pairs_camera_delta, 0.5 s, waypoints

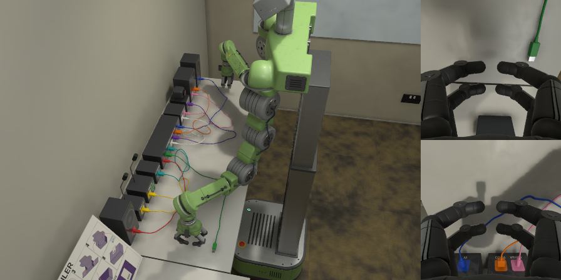R 104 -329 2230, 4 71 70, -23 69 -68, 14, tips 19 -15 131, 18 15 131, -18 15 131, -18 -15 131. L -75 407 1495, 5 71 70, 98 10 -17, 14, tips 18 15 131, 18 -15 130, -18 -15 131, -18 15 130. Base. Camera 2249, -4 -72 -70

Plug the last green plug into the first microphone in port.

R: position x=+8 y=-4 z=+10 rotation rx=-0.6 ry=-0.3 rz=+0.3 grip=+1 thumb thumb_x=+0 thumb_y=+0 thumb_z=-1 index index_x=+0 index_y=+0 index_z=+0 middle middle_x=+0 middle_y=+0 middle_z=+0 ring ring_x=+0 ring_y=+0 ring_z=+0 | L: position x=+7 y=-13 z=+1 rotation rx=-0.6 ry=-0.3 rz=+0.3 grip=+1 thumb thumb_x=+0 thumb_y=+0 thumb_z=-1 index index_x=+0 index_y=+0 index_z=+0 middle middle_x=+0 middle_y=-1 middle_z=+0 ring ring_x=+0 ring_y=+0 ring_z=+0 | base forward=-40 left=-84 turn_left=+0.0
